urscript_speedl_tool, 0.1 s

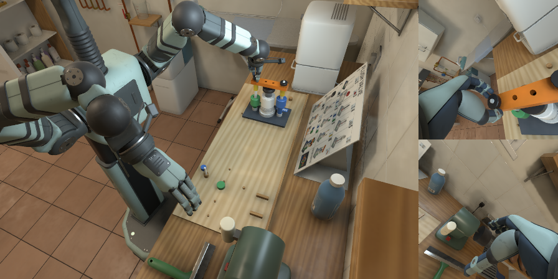R -109 466 277, 0 100 0, 82 0 -57, 81, tips 13 -10 103, 18 89 104, 3 90 105, -11 90 102. L 136 673 931, 0 100 0, 5 0 -100, 34, tips 13 -16 104, 20 -63 105, 5 -62 105, -8 -34 55. Base. Camera 883, -7 75 66, 100 9 0

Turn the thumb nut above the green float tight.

speedl(in_tool([0.000, 0.000, 0.000, 0.00, 0.00, 0.00]), a=5) # right
rq_move(0) # right
set_thumb([0.000, 0.000, 0.000]) # right
set_index([0.000, 0.000, 0.000]) # right
set_middle([0.000, 0.000, 0.000]) # right
set_ring([0.000, 0.000, 0.000]) # right
speedl(in_tool([0.000, 0.000, 0.000, 0.00, 0.01, -2.03]), a=5) # left
rq_move(149) # left
set_thumb([0.000, 0.000, 0.000]) # left
set_index([0.000, 0.000, 0.000]) # left
set_middle([0.000, 0.000, 0.000]) # left
set_ring([0.000, 0.000, 0.000]) # left
set_base([0.000, 0.000, 0.00])
